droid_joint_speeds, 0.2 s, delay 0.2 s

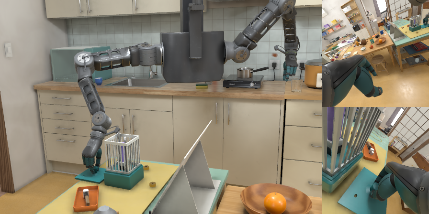R joints 79 83 -122 105 -157 39 -86, 441 -512 39, -1 0 -100, 88 -47 0, 7, tips 15 30 125, 16 59 126, 6 44 68, -10 40 60. L joints -17 147 -116 120 49 84 23, -17 546 332, -2 -17 -98, -99 17 0, 23, tips 15 -20 124, 15 -73 125, 7 -43 74, -10 -40 66. Torso joints 387. Base. Camera 1837 -311 644, -97 7 -23, 8 100 -3

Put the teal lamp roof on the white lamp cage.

[0.26, 0.46, 0.47, 0.44, 0.73, 0.44, -0.88, 1.00, 0.000, 0.000, 0.000, 0.000, 0.000, 0.000, 0.000, 0.001, -0.012, 0.000, 0.005, -0.008, 0.00, 0.00, 0.00, 0.00, 0.00, 0.00, 0.00, 0.76, 0.000, 0.000, 0.000, 0.000, 0.000, 0.000, 0.000, 0.000, 0.000, 0.000, 0.000, 0.000, 0.000, 0.000, 0.000, 0.00]
